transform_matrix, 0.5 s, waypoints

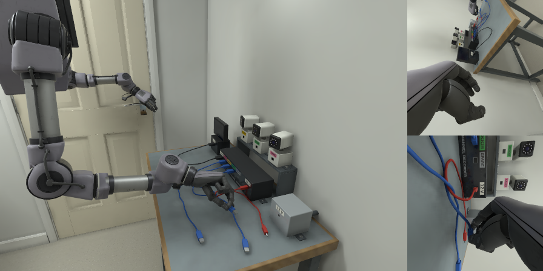R 443 -470 52, 19 -78 -60, 98 9 19, 0, tips 14 39 124, 22 61 127, 5 46 121, -12 42 56, -27 39 52. L 488 424 152, 58 0 -81, -19 97 -13, 29, tips 15 -25 124, 22 -69 125, 5 -69 125, -11 -40 66, -27 -38 59. Base. Camera 98 -920 514, 46 81 -37, 87 -49 0
right matrix: 0.089 0.978 0.188 0.443 0.625 0.092 -0.775 -0.470 -0.776 0.187 -0.603 0.052; gripper: 0.000; thumb: 0.014 0.039 0.124; index: 0.022 0.061 0.127; middle: 0.005 0.046 0.121; ring: -0.012 0.042 0.056; little: -0.027 0.039 0.052
left matrix: -0.792 -0.186 0.582 0.488 -0.228 0.974 0.000 0.424 -0.567 -0.132 -0.813 0.152; gripper: 0.029; thumb: 0.015 -0.025 0.124; index: 0.022 -0.069 0.125; middle: 0.005 -0.069 0.125; ring: -0.011 -0.040 0.066; little: -0.027 -0.038 0.059
base: 0.000 0.000 0.000

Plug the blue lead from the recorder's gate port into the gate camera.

right matrix: -0.138 0.897 0.420 0.386 0.628 0.407 -0.663 -0.389 -0.766 0.172 -0.620 0.076; thumb: 0.022 0.074 0.105; index: 0.019 0.029 0.111; middle: 0.005 0.044 0.121; ring: -0.012 0.044 0.056; little: -0.027 0.040 0.051
left matrix: -0.791 -0.186 0.583 0.488 -0.228 0.974 0.001 0.424 -0.568 -0.132 -0.813 0.152; index: 0.023 -0.069 0.125; ring: -0.012 -0.041 0.065
